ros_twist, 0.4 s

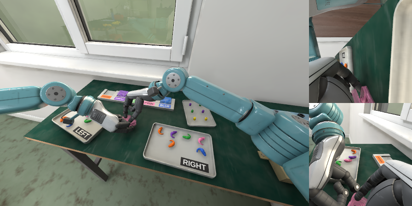R 521 176 41, -49 29 -82, 51 86 0, 6, tips 15 32 124, 15 62 126, 6 44 74. L 512 182 13, 59 -36 -72, 51 86 -1, 30, tips 14 -14 124, 15 -75 125, 7 -44 66. Base. Camera 284 19 356, 72 17 -67, 23 -97 0

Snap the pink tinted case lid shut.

right_twist: {linear: {x: -0.002, y: 0.002, z: -0.002}, angular: {x: 0.00, y: 0.00, z: 0.00}}
right_gripper: {position: 0.005}
right_thumb: {thumb_x: 0.000, thumb_y: 0.000, thumb_z: 0.000}
right_index: {index_x: 0.000, index_y: 0.000, index_z: 0.000}
right_middle: {middle_x: 0.000, middle_y: 0.000, middle_z: 0.000}
left_twist: {linear: {x: 0.000, y: 0.000, z: 0.000}, angular: {x: 0.00, y: 0.00, z: 0.00}}
left_gripper: {position: 0.016}
left_thumb: {thumb_x: 0.000, thumb_y: 0.000, thumb_z: 0.000}
left_index: {index_x: 0.000, index_y: 0.000, index_z: 0.000}
left_middle: {middle_x: 0.000, middle_y: 0.000, middle_z: 0.000}
cmd_vel: {linear: {x: 0.000, y: 0.000}, angular: {z: 0.000}}
